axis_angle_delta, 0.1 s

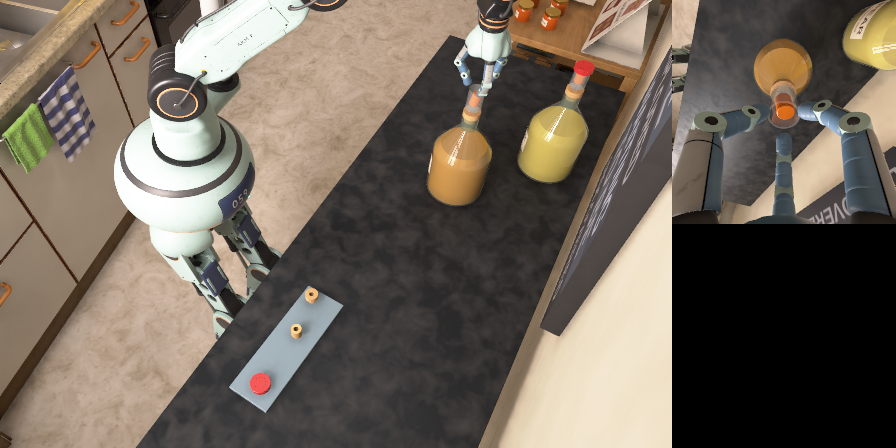R 535 361 1097, 1 1 -100, 100 -6 1, 35, tips 0 -25 146, 22 12 146, -22 13 147. Base. Camera 705 -703 1945, -27 54 -80, 90 44 0

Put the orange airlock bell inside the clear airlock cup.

position: 0.6 -0.1 0.3; gripper: 7.8; thumb: 0.0 -2.3 0.0; index: 1.9 1.2 0.0; middle: -2.0 1.2 0.0
